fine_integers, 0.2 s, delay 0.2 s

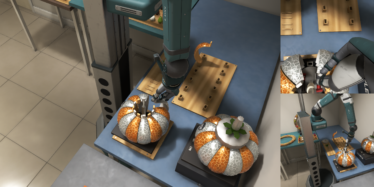R 259 -308 193, -55 -28 -79, 57 57 -59, 0, tips 15 35 125, 18 53 124, 6 45 63. Base. Camera 419 -863 978, -23 56 -79, 92 38 0
25949,-30821,19277,-10854,-24057,7050,0,1486,3528,12489,1750,5315,12442,639,4464,6263,0,0,0

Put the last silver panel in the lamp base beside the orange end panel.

25351,-32005,18110,-10855,-24062,7038,0,1761,4852,12067,1790,4427,12196,637,4466,6255,0,-1,0
